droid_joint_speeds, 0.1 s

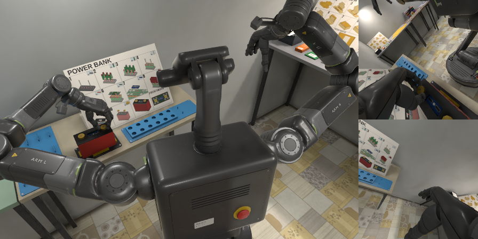R joints 137 68 -69 116 -79 109 -130, 360 -298 339, 0 0 -100, 100 0 0, 96, tips 15 -12 123, 21 106 124, 4 106 125, -13 107 122, -28 104 102. L joints 123 68 -111 99 134 -75 -68, 440 284 104, 0 -1 -100, 5 100 -1, 13, tips 19 -34 124, 24 -65 125, 5 -58 123, -10 -43 56, -22 -41 51. Torso joints 189. Base. Camera -308 160 761, 71 -18 -67, -27 -96 -2

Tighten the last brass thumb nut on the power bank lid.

[0.00, 0.00, 0.00, 0.00, 0.00, 0.00, 0.00, 0.00, 0.000, 0.000, 0.000, 0.000, 0.000, 0.000, 0.000, 0.000, 0.000, 0.000, 0.000, 0.000, 0.000, 0.000, 0.000, -0.08, -0.13, 0.06, -0.13, 0.09, -0.20, -0.30, 1.00, -0.004, -0.021, -0.010, 0.001, 0.009, -0.010, 0.004, 0.010, -0.012, 0.000, 0.000, 0.000, 0.000, 0.000, 0.000, 0.000, 0.000, 0.000, 0.00]
